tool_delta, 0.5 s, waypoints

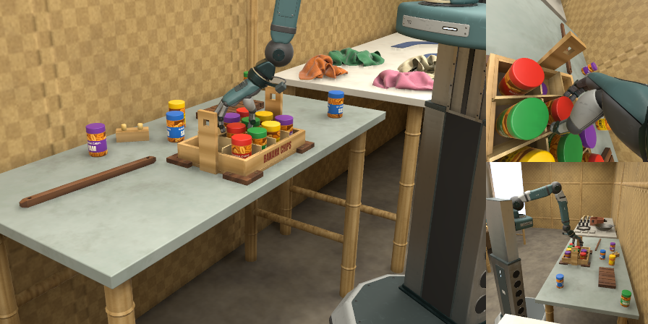R -21 476 1456, -2 98 18, -99 0 -14, 61, tips 15 8 124, 21 84 125, 4 85 125. Base. Camera 572, 0 37 93, 100 1 0

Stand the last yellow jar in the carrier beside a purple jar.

R515483452500501498501t500500500i500501500m500501500 B500500500
